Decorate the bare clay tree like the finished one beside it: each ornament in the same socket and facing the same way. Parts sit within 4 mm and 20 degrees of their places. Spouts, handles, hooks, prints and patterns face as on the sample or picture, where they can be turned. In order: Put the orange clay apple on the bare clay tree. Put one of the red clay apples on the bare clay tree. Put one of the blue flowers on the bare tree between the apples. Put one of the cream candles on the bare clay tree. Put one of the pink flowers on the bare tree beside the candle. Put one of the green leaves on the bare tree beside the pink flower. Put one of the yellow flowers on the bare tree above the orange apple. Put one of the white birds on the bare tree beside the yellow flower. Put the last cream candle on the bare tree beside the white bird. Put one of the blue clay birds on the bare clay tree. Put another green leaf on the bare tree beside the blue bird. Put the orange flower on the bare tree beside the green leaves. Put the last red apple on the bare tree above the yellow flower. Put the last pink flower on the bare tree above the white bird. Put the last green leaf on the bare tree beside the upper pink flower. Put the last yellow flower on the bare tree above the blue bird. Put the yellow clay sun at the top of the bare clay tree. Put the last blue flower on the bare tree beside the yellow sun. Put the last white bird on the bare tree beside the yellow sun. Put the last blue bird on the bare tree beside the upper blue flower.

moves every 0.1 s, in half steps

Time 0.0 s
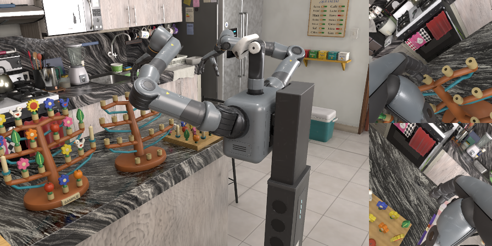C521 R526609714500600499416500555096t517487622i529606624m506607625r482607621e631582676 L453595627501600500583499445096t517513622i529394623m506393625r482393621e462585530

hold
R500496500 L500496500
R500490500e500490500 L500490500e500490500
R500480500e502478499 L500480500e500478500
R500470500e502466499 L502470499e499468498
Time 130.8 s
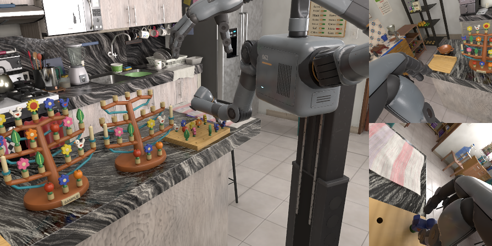C521 R546678706518598494585488551013t516525623i525568625m506543575r487540567e556632615 L509535437490594534599507512096t517513622i529394623m506393625r482393621e617535425

R500516500
R500508500
hold
hold
hold
Rt500504500i499496500
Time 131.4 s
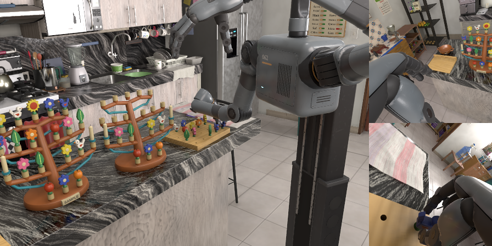C521 R546680706518598494585488551013t516525623i525567625m506543575r487540567e556632615 L509535437490594534599507512096t517513622i529394623m506393625r482393621e617535425

hold
hold
Rt500503500i499496500
Rt500503500
Rt500503500i499496500
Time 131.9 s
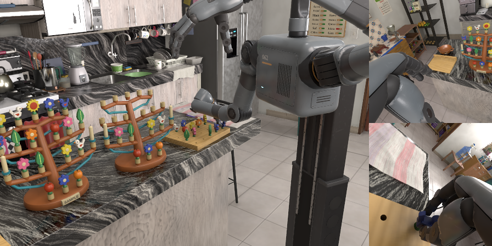C521 R546680706518598494585488551005t517531623i525561625m506543575r487540567e556632615 L509535437490594534599507512096t517513622i529394623m506393625r482393621e617535425

Rt500503500i499496500
Rt501501500i500499500
Rt501504499i500496498m500500498r500500498
Rm500500497r500500497
Rt501506499i500494499m500500497
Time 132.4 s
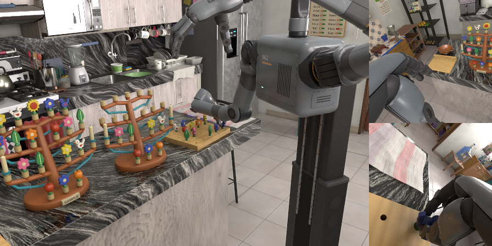C521 R546680706518598494585488551004t517531623i525560624m506543572r487540564e556632615 L509535437490594534599507512096t517513622i529394623m506393625r482393621e617535425

Rm500500497r500500497
Rm500500497r500500497
Rm500500497
R500496500
R500484500m500501498r500501498
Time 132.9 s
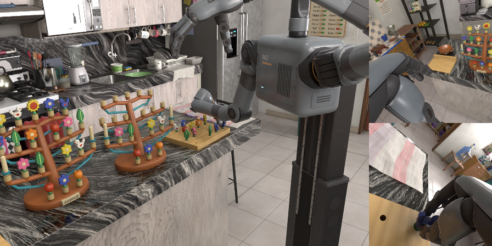C521 R546679706518598494585488551003t517531624i525560625m506544568r487540561e556632615 L509535437490594534599507512096t517513622i529394623m506393625r482393621e617535425

R496468497
R488452495
R478436491500492500500
R466420486500482500500e504502494
R455416478500474500500
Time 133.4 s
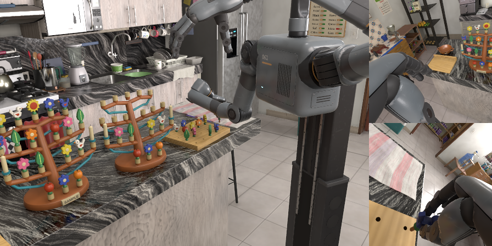C521 R540663704518598496580488559004t517531624i525560625m506545567r487541559e556632614 L508535437490594533599507512096t517513622i529394623m506393625r482393621e617535425

R448418473500468500500
R443424468499466498500
R442430465499464498500
R441438463498464501500
R442446462498464501500
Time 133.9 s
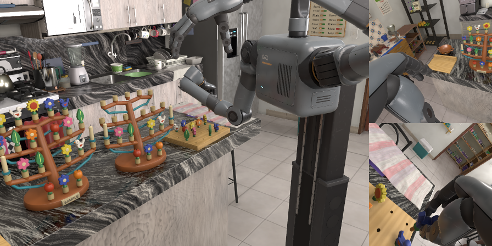C521 R525644694518598502557488582004t517531624i525560625m506545567r487541559e555633610 L508535437490594533599507512096t517513622i529394623m506393625r482393621e617535425

R442452462500464500500
R444458461500464500500
R443460459500464500500
R442462458500464500500e497500495
R441464456500464500500
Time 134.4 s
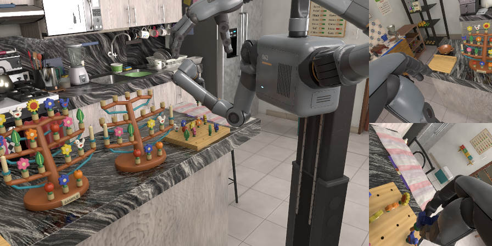C521 R509633683517598508526487596004t517531624i525560625m506545567r487541559e554633607 L509535437490594533599507512096t517513622i529394623m506393625r482393621e617535425

R441464456500464500500
R439466455498464501500
R438468453498464501500
R437468451500464500500
R436468450500464500500
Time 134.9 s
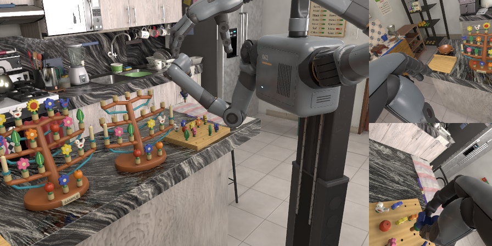C521 R492624671514598513492488599004t517531624i525560625m506545567r487541559e550633605 L508535437490594533599507512096t517513622i529394623m506393625r482393621e617535425

R432468447500464500500e475492499
R429468444500464500500e471490501
R426468443500466500500
R423468443498470501500
R422468439498476501500
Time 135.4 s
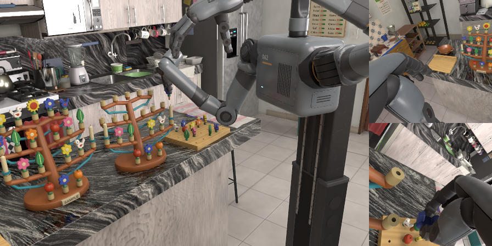C521 R474616657510598517464488593004t517531624i525560625m506545567r487541559e541630604 L509535437490594533599507512096t517513622i529394623m506393625r482393621e617535425

R422470436500486500500
R423472438500494500500
R423472438e438468458
R423474438e440464452
R422474436
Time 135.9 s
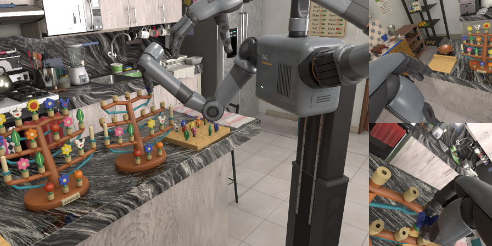C521 R453608640509598517458488590004t517531624i525560625m506545567r487541559e525622595 L508535437490594533599507512096t517513622i529394623m506393625r482393621e617535425

R422476436
R421476437
R422478439t500505499i500495498e454450454
R423480438e455446451
R422482435
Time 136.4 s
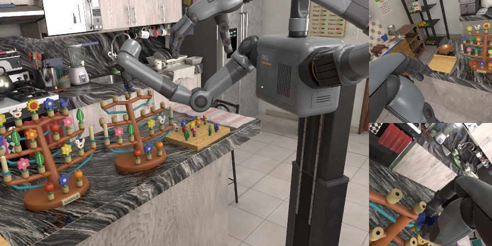C521 R430602620509598517458488590004t516531624i525559625m506545567r487541559e511608585 L508535437490594533599507512096t517513622i529394623m506393625r482393621e617535425

R422484435
R422490436
R421496437
R424512440
R428532443499498503500
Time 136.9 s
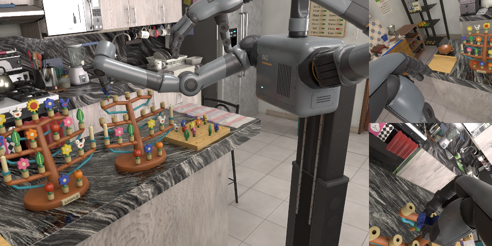C521 R409602603509598518458488590004t516531624i525559625m506545567r487541559e500589578 L508535437490594533599507512096t517513622i529394623m506393625r482393621e617536425

R447552458
R473562478
R491560496
R498546501
R501530502
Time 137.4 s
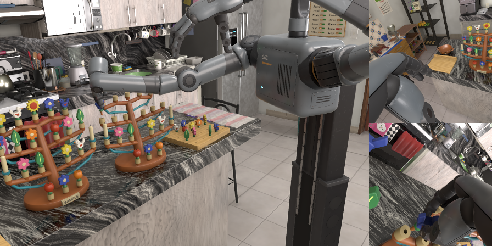C521 R403615599509598517458488590004t516531624i525559625m506545567r487541559e498584577 L508535437490594534599507512096t517513622i529394623m506393625r482393621e617536424

hold
hold
hold
hold
R499504498t502506498
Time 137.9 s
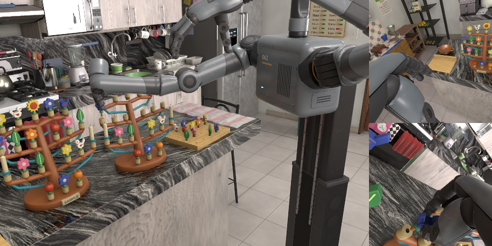C521 R403616599508598517458488590004t516531624i525559625m506545567r487541559e499585577 L508535437490594534599507512096t517513622i529394623m506393625r482393621e617536425

R499506498
R499506498
R499508498
R501512497
R502514499
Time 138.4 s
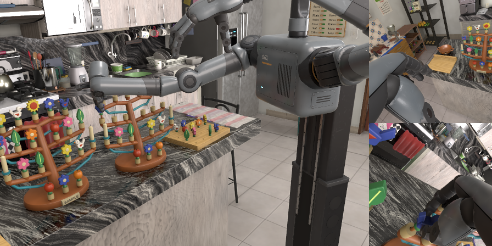C521 R403619598508598517458488590004t516532623i525560625m506545567r487541559e499585577 L508535437490594534599507512096t517513622i529394623m506393625r482393621e617536425

R501510502
hold
hold
hold
R500506500
R500514500
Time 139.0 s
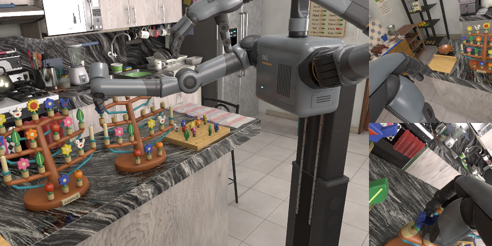C521 R403620598508598517458488590004t516532623i525560625m506545567r487541559e499586577 L508535437490594534599507512096t517513622i529394623m506393625r482393621e617536424

R500516500
R500512500
R500506500
hold
hold
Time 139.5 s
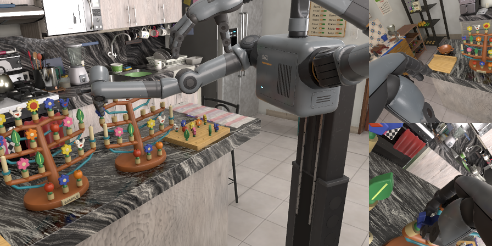C521 R403623598508598517458488590004t516532623i525560625m506545567r487541559e499586577 L508535437490594534599507512096t517513622i529394623m506393625r482393621e617536425

Rt501502499i500497499
Rt500501500i500499500
R502500499t500499500i500501500
Rt500499500i500502500
R500500500t500498500i500503500
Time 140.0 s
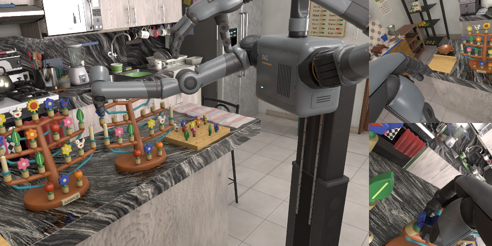C521 R403623598508598517457488590006t516530623i525561625m506545567r487541559e499587577 L508535437490594534599507512096t517513622i529394623m506393625r482393621e617536425

Rt500497500i500503500
Rt501494500i501507500m500500503r500499503
Rm500499505r500499505
Rm500500505r500499505
Ri500501500m500500504r500500504
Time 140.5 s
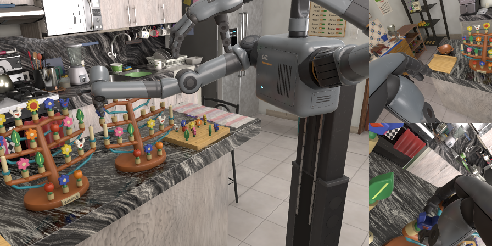C521 R403623598508598517458488590015t517524623i525569625m506544572r487540564e499586577 L508535437490594534599507512096t517513622i529394623m506393625r482393621e617536425

Rm500500503
R502500499
R502492499r500500501
R502480499
R500460500
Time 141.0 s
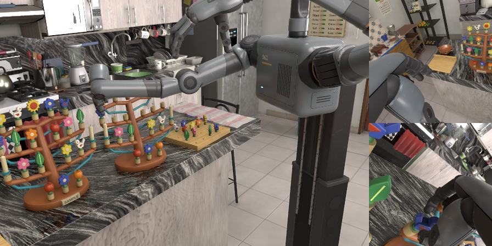C521 R403620598508598517458488590015t517524623i525569625m506544575r487540567e499586577 L508535437490594534599507512096t517513622i529394623m506393625r482393621e617536424

R501442502
R513444509500494500500
R536464527500486500500e526560498
R554484540500480500500
R564494550500474500500
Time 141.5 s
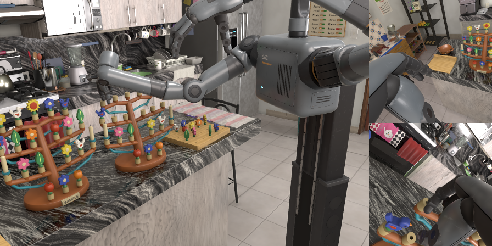C521 R410610602506598517450488585015t517524623i525569625m506544575r487540567e504595577 L508535437490594534599507512096t517513622i529394623m506393625r482393621e617535425

R573500555501466497500
R573504555501464497500
R569506552500464500500e559572540
R564506550500462500500e557564563
R562506547502462499500e556556575
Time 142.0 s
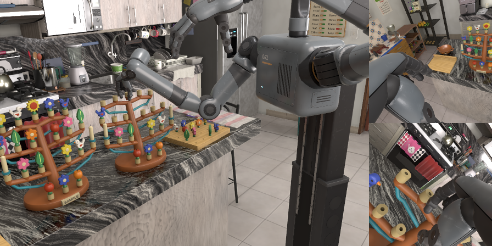C521 R430612618499598519422488561015t517524623i525569625m506544575r487540567e519617586 L508535437490594534599507512096t517513622i529394623m506393625r482393621e617535425

R559508546500462500500e554548576
R557508545499462498500e553538560
R555508542499464498500e552530554
R554510540500464500500e553526547
R554510540500462500500e552522536
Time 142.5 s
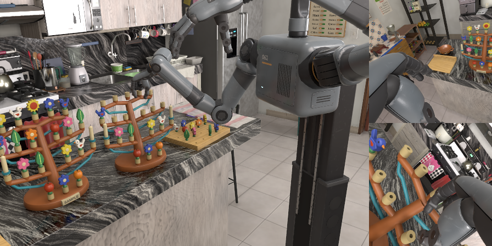C521 R445614630493598518405488530015t517524623i525569625m506544575r487540567e535627603 L509535437490594534599507512096t517513622i529394623m506393625r482393621e617536424

R552510541499462498500e547516530
R552512541499464498500
R551512539500464500500
R551514539500464500500
R551514539499462498500
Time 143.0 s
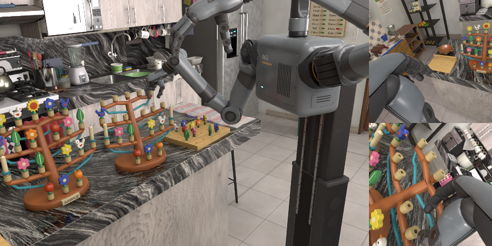C521 R457617639488598515401488499015t517524623i525569625m506544575r487540567e547631611 L509535437490594534599507512096t517513622i529394623m506393625r482393621e617535425

R551514539499462498500
R549516538500462500500
R549520538500464500500
R551520539499462498500
R551522539499462498500
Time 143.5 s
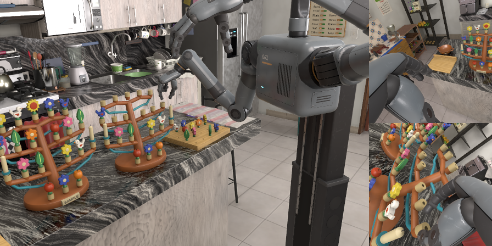C521 R472622651484598510409489461015t517524623i525569625m506544575r487540567e557631619 L509535437490594534599507512096t517513622i529394623m506393625r482393621e617535425

R549524538500462500500
R550528537500462500500e551486548
R550530537499464498500e569476564
R549538538499464498500e563474558
R548544536498462501500e556472548
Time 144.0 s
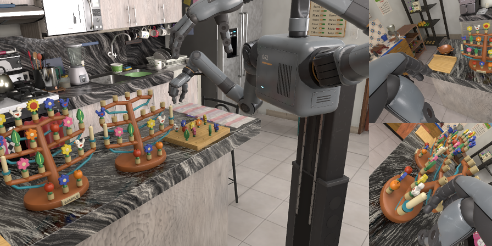C521 R485631661482598504427489432015t517524623i525569625m506544575r487540567e571627631 L509535437490594534599507512096t517513622i529394623m506393625r482393621e617535425

R544554534498462501500e544474538
R537564528500462500500e533476530
R529576521502462499500e528474533
R522584516501464497500e514480527
R513590512499466498500
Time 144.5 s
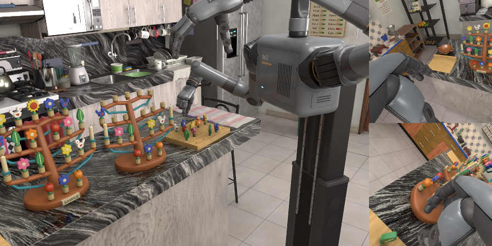C521 R494651667482598497455489411015t517524623i525569625m506544575r487540567e580620640 L509535437490594534599507512096t517513622i529394623m506393625r482393621e617535425

R505590504500470500500
R501574502501480502500
R500554500
R499530498
hold
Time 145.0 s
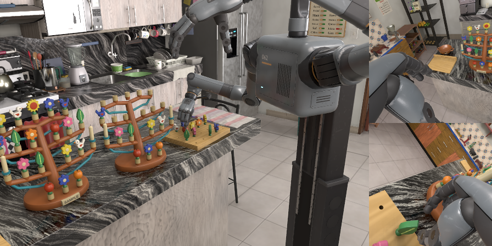C521 R494666667482598495466489407015t517524623i525569625m506544575r487540567e577620641 L508535437490594533599507512096t517513622i529394623m506393625r482393621e617535425

R502500499
hold
Ri500498500
R502510499499500498500t500504500i500495500
R503526496498502496500i500495500
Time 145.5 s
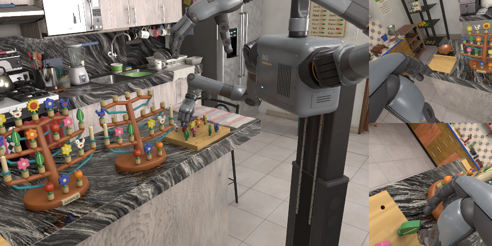C521 R494668667482598494466489407012t517526623i525565625m506544575r487540567e577621641 L509535437490594534599507512096t517513622i529394623m506393625r482393621e617535425

R503536496t500504500i500494500
R502542499t500503501i500494500
R502534499498500501500t500503501i500494500
R502522499t500504500i500494500
R500510500500500500500t500506500i500494500
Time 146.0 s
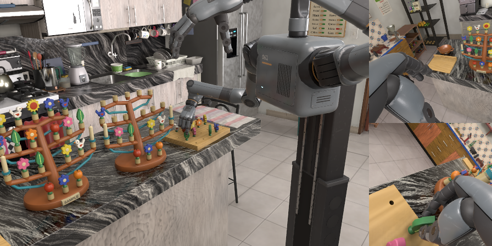C521 R495676666483598493465487407003t517531624i524557625m506544575r487540567e576622639 L508535437490594534599507512096t517513622i529394623m506393625r482393621e617535424

Rt500506500i500494500
Rt500503499i499496498
Rt501505498i500493497m500500497r500500497
R498492501
R498478501m500500497r500500497
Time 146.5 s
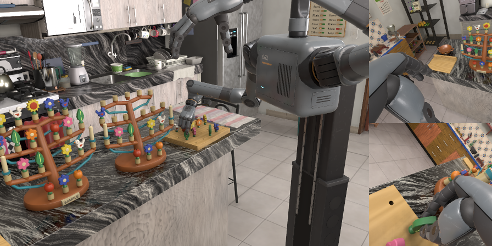C521 R495675666483598493465488407001t516532624i524555625m506544572r487540564e576622639 L508535437490594534599507512096t517513622i529394623m506393625r482393621e617536425

R500460500i499495498m500500497r500500497
R502446499500502500500
R503424501500514500500m500500497r500501498
R500406500500526500500
R499402498500534500500
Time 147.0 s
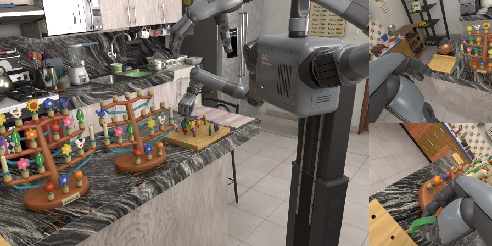C521 R495656666482598496453488412001t516532624i524556625m506544568r487541561e580621640 L509535437490594533599507512096t517513622i529394623m506393625r482393621e617535425

R496408497500538500500m500500499r500501498e518506486
R490414494498538501500
R485420492498538501500
R480426488500538500500
R477432485500538500500
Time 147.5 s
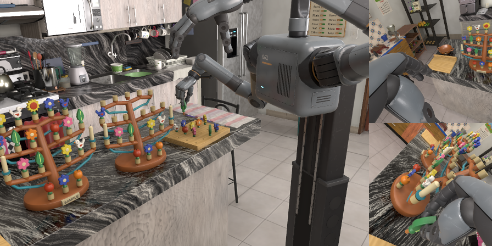C521 R491633665482598503425488435001t516532624i524556625m506544567r487542559e583622637 L508535437490594533599507512096t517513622i529394623m506393625r482393621e617535425

R471436479500538500500
R468442476500536500500
R465448471500536500500
R461456468498538501500e472510490
R456462466499538503500e465512489
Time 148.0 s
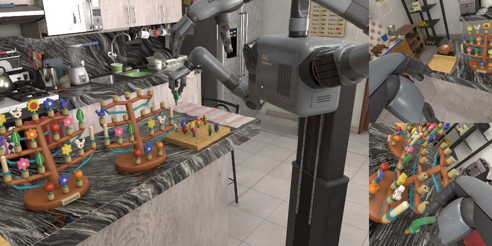C521 R483620658484598508409488461001t516532624i524556625m506544567r487542559e578624636 L509535437490594533599507512096t517513622i529394623m506393625r482393621e617535425

R454468467501538502500e462508492
R453472466500538500500
R452474464500538500500
R450478465500538500500
R450482465500538500500
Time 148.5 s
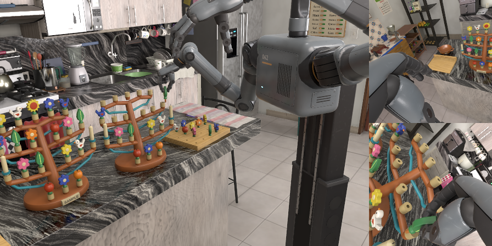C521 R469612648488598514401488499001t516532624i524556625m506544567r487542559e566625635 L509535437490594533599507512096t517513622i529394623m506393625r482393621e617535425

R450484463500536500500
R448486464501538502500
R448486464503538501500
R447488462500538500500
R446490460500538500500
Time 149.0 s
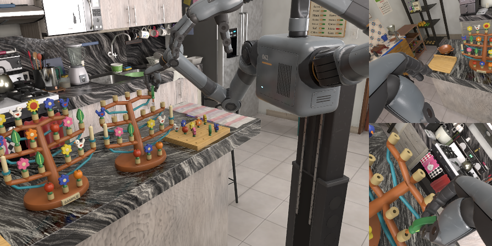C521 R455609638494598517407488534001t516532624i524556625m506544567r487542559e549623632 L509535437490594533599507512096t517513622i529394623m506393625r482393621e617535425

R444492461500536500500
R444492461500536500500
R443494459500538500500
R441494456500538500500
R441496454500536500500
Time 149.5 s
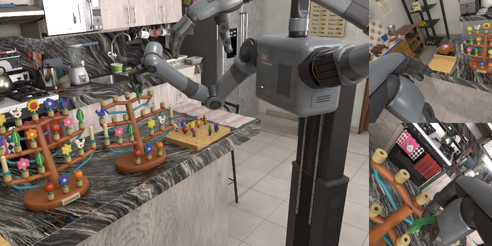C521 R441607628500598518422489561001t516532624i524556625m506544567r487542559e528617623 L509535437490594533599507512096t517513622i529394623m506393625r482393621e617535425

R438496453501536502500t502506498
R434498451501538502500
R429500449500538500500
R424504444500536500500
R432512450500530500500
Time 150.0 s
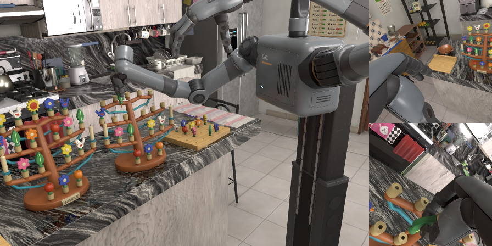C521 R421607612507598518450488586001t517532623i524556625m506544567r487542559e508605606 L508535437490594533599507512096t517513622i529394623m506393625r482393621e617535425

R446524460501524502500
R468532476499514503500
R487534493498504501500
R498524501
hold
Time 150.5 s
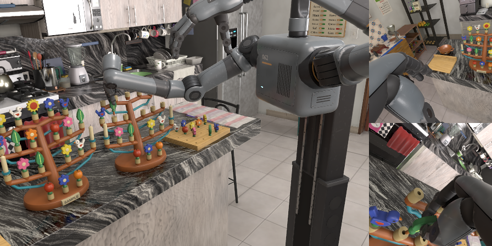C521 R414614608508598517458488590001t517532623i524556625m506544567r487542559e504599597 L508535437490594534599507512096t517513622i529394623m506393625r482393621e617535425

hold
R500500500
hold
R498502501
R497504504
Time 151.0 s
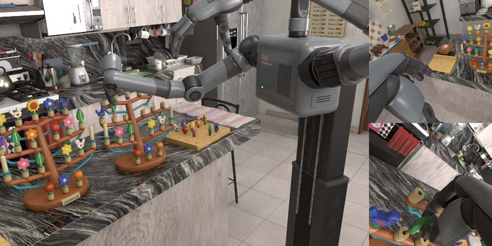C521 R414615608508598517458488590001t517532623i524556625m506544567r487542559e504600598 L508535437490594534599507512096t517513622i529394623m506393625r482393621e617535425

R497506504
R499508503
R500512500
R502516499
R502516499
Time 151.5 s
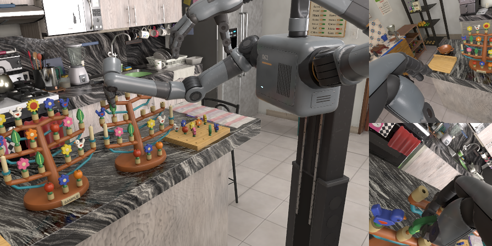C521 R414618608508598517458488590001t517532623i524556625m506544567r487542559e504600598 L508535437490594534599507512096t517513622i529394623m506393625r482393621e617535425

R500516500
R501516502
R501514502
R500508500
hold
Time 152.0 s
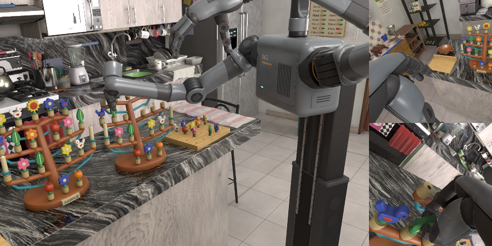C521 R414621609508598517458488590001t517532623i524556625m506544567r487542559e505602598 L508535437490594534599507512096t517513622i529394623m506393625r482393621e617535425

hold
Rt501503500i499496499
R502500499t500501500i500499500
Rt500499500i500501500
Rt500499500i500502500
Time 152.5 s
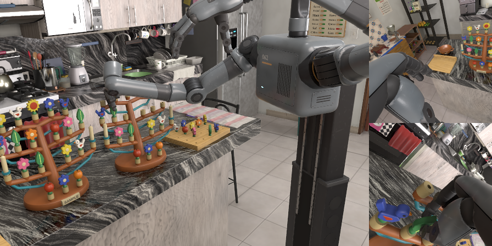C521 R414621608508598517458488590003t516531624i524557625m506544567r487542559e505602598 L509535437490594534599507512096t517513622i529394623m506393625r482393621e617535425

Rt500498500i500502500
Rt500497500i500503500
Rt501495500i501508500m500500502r500499502
R500500500m500500505r500499504
Rt500499500m500500506r500499505
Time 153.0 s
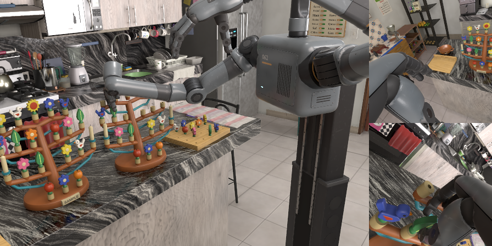C521 R414621608508598517458488590011t517526624i525564625m506544570r487541561e505602598 L508535437490594534599507512096t517513622i529394623m506393625r482393621e617535425

Rt500501500r500499505
Rm500500503
Rr500500502
R502496499
R502484499
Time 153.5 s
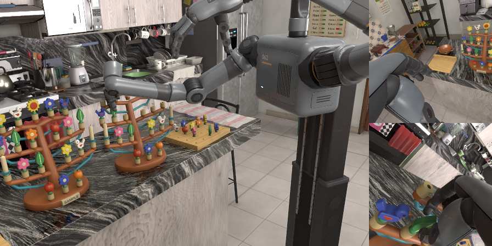C521 R414621608508598517458488590011t517527624i525566625m506544575r487540566e505602598 L508535437490594534599507512096t517513622i529394623m506393625r482393621e617535425

R503468496
R509452491
R522446486
R551452481
R574468487501500502500e535550476
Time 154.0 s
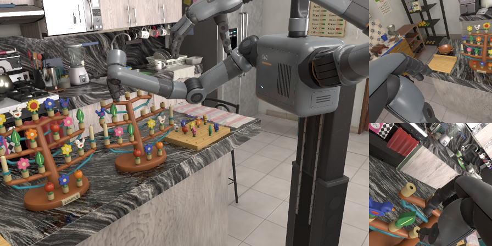C521 R422609605507598517458488590011t517527624i525566625m506544575r487540566e505602598 L508535437490594534599506512096t517513622i529394623m506393625r482393621e617535425

R586494519499500503500e553568471
R586512550e561568487
R582522568500502500500e563562495
R574526574500502500500e562554493
R570530579500500500500e560548507
